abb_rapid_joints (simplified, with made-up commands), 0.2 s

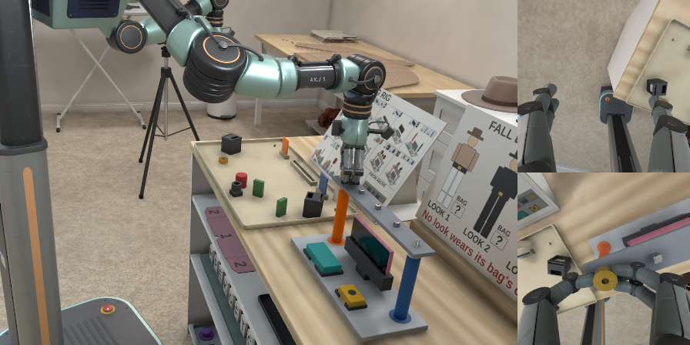R joints 5 57 80 57 -89 119, 426 -582 169, 0 -1 -100, -61 -79 1, 19, tips 0 -18 128, 12 18 130, -12 18 130. L joints 32 -8 83 -7 -115 91, 567 183 218, 0 0 -100, 0 -100 0, 126, tips 0 75 145, 12 -74 147, -12 -74 147. Torso joints 846. Base. Camera -391 -1278 643, 58 71 -41, 79 -60 8
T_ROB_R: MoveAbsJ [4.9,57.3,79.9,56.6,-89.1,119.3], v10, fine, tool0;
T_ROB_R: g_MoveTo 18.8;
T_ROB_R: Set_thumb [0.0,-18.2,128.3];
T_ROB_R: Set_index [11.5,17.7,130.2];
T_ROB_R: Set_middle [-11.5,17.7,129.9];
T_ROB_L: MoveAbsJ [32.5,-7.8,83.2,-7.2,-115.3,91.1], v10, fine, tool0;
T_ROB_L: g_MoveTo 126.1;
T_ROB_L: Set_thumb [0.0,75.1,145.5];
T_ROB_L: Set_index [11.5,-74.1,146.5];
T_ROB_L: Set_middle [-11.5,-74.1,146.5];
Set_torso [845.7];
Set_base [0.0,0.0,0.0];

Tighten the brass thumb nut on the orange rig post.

T_ROB_R: MoveAbsJ [5.8,56.7,79.3,55.8,-89.9,147.7], v20, fine, tool0;
T_ROB_R: g_MoveTo 4.2;
T_ROB_R: Set_thumb [0.0,-12.8,125.4];
T_ROB_R: Set_index [11.5,12.2,127.8];
T_ROB_R: Set_middle [-11.5,12.8,127.5];
Set_base [0.0,-0.1,0.0];
